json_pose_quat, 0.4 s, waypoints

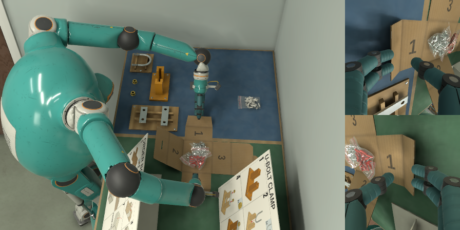R 299 -469 49, 32 47 -82, -45 -69 -57, 26, tips 0 -22 145, 12 22 147, -12 21 147. L 492 -176 50, -31 -49 -82, -44 -69 58, 26, tips 0 22 146, 12 -21 147, -12 -21 147. Base. Camera -184 -1197 1557, 30 55 -78, 88 -48 0
{"right": {"position": [0.299, -0.469, 0.049], "rotation": [0.285, -0.915, 0.272, -0.091], "gripper": 0.026, "thumb": [0.000, -0.022, 0.145], "index": [0.012, 0.022, 0.147], "middle": [-0.012, 0.021, 0.147]}, "left": {"position": [0.492, -0.176, 0.050], "rotation": [0.292, 0.915, -0.266, -0.084], "gripper": 0.026, "thumb": [0.000, 0.022, 0.146], "index": [0.012, -0.021, 0.147], "middle": [-0.012, -0.021, 0.147]}, "base": [0.000, 0.000, 0.000]}

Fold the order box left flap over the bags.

{"right": {"position": [0.308, -0.456, 0.059], "rotation": [0.265, -0.921, 0.272, -0.084], "gripper": 0.025, "index": [0.012, 0.020, 0.146], "middle": [-0.012, 0.020, 0.147]}, "left": {"position": [0.484, -0.189, 0.059], "rotation": [0.272, 0.921, -0.267, -0.076], "gripper": 0.025, "thumb": [0.000, 0.022, 0.145], "index": [0.012, -0.020, 0.147], "middle": [-0.012, -0.020, 0.147]}}
